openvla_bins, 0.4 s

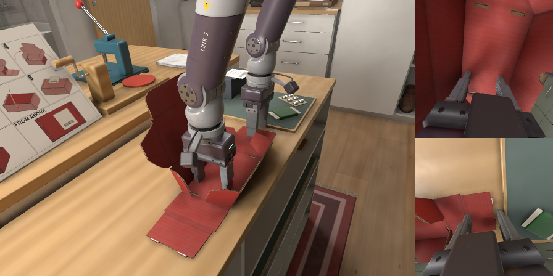R 139 -30 750, 3 87 49, 52 -43 74, 60. L 13 92 588, 10 81 58, 85 23 -47, 59. Base. Camera 407, -7 -84 -53

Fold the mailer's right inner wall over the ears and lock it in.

128 130 131 128 126 127 162 128 128 128 128 128 128 164 128 128 128
